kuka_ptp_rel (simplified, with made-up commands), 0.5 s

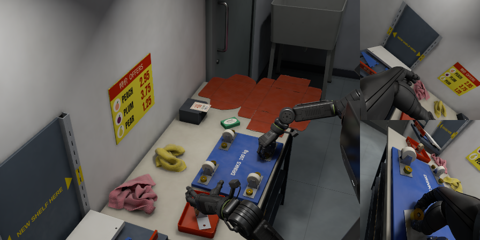R joints -46 51 28 106 82 -47 -44, 313 -450 40, -1 0 -100, 90 44 -1, 19, tips 12 24 104, 20 54 105, 5 56 105, -8 34 53, -18 33 48. L joints 36 29 -10 107 69 -66 73, 575 125 383, 6 -97 -22, -97 -11 22, 81, tips 13 10 103, 18 -89 104, 3 -89 105, -11 -90 102, -24 -88 86. Torso joints 791. Base. Camera 552 1045 1249, 8 -82 -56, -100 -7 -4

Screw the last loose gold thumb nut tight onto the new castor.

R: PTP_REL {A1 -0.03, A2 -2.89, A3 0.00, A4 3.48, A5 -12.19, A6 0.62, A7 16.63}
R: GRIP(3.5)
R: SET_thumb({thumb_x 0.9, thumb_y -0.4, thumb_z 0.4})
R: SET_index({index_x -0.3, index_y -0.9, index_z -0.4})
R: SET_middle({middle_x -0.8, middle_y -0.3, middle_z -1.0})
R: SET_ring({ring_x 0.1, ring_y -0.1, ring_z -2.7})
R: SET_little({little_x 0.1, little_y 0.1, little_z -3.0})
L: PTP_REL {A1 0.02, A2 -0.02, A3 -0.01, A4 -0.13, A5 0.04, A6 0.02, A7 -0.09}
